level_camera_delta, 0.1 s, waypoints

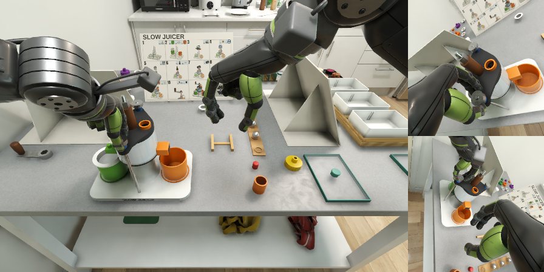R 45 208 280, 1 100 0, -82 1 57, 35, tips 15 22 125, 24 72 126, 7 72 125, -10 40 66, -22 39 60. L -183 296 324, -1 100 0, 27 0 -96, 23, tips 16 -28 124, 24 -66 126, 6 -66 126, -10 -42 58, -22 -41 52. Base. Head 0 41. Camera 1337, 0 66 75, 100 0 0

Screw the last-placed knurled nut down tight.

R500500499500500500501t500500500i500500500m500500500r500499499l500501499 L499500499500511500482t501465485i497519493m499517492r500500501l501501501 B500501500 E495504
